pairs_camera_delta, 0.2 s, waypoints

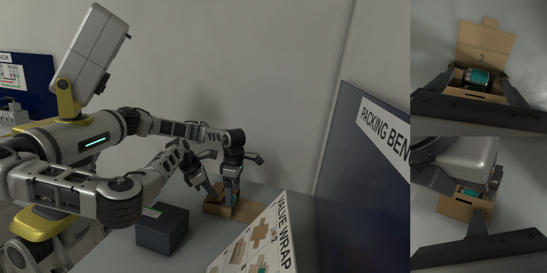R 27 195 819, 54 76 37, 17 33 -93, 0. L 98 204 848, 1 95 31, -34 30 -89, 105. Base. Camera 1382, 5 -94 -33

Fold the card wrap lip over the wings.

R: position x=-2 y=+12 z=+5 rotation rx=+0.0 ry=-0.1 rz=+0.4 | L: position x=-1 y=+3 z=+2 rotation rx=+0.0 ry=+0.1 rz=+0.3 | base forward=+0 left=+0 turn_left=+0.0
